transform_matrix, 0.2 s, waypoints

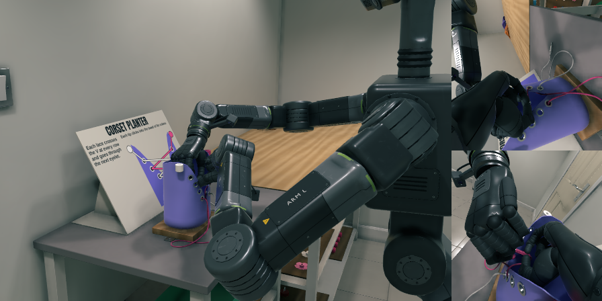R 514 16 127, -21 22 -95, 10 97 20, 0, tips 18 35 106, 20 52 108, 6 44 65, -9 41 58, -21 41 52. L 492 12 136, 81 -8 -58, 9 100 0, 0, tips 18 -37 107, 20 -53 109, 7 -45 63, -10 -42 56, -22 -42 51. Base. Camera 13 965 500, 39 -89 -25, -92 -40 1
right matrix: -0.971 0.102 -0.214 0.514 0.054 0.974 0.220 0.016 0.231 0.202 -0.952 0.127; gripper: 0.000; thumb: 0.018 0.035 0.106; index: 0.020 0.052 0.108; middle: 0.006 0.044 0.065; ring: -0.009 0.041 0.058; little: -0.021 0.041 0.052
left matrix: -0.583 0.094 0.807 0.492 0.053 0.996 -0.078 0.012 -0.811 -0.003 -0.585 0.136; gripper: 0.000; thumb: 0.018 -0.037 0.107; index: 0.020 -0.053 0.109; middle: 0.007 -0.045 0.063; ring: -0.010 -0.042 0.056; little: -0.022 -0.042 0.051
base: 0.000 0.000 0.000

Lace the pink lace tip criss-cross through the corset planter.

right matrix: -0.971 0.102 -0.214 0.514 0.054 0.974 0.220 0.016 0.231 0.203 -0.952 0.127; thumb: 0.018 0.041 0.104; index: 0.020 0.048 0.105; middle: 0.006 0.044 0.063; ring: -0.010 0.041 0.057
left gripper: 0.001; thumb: 0.018 -0.035 0.107; index: 0.020 -0.056 0.108; ring: -0.011 -0.042 0.056
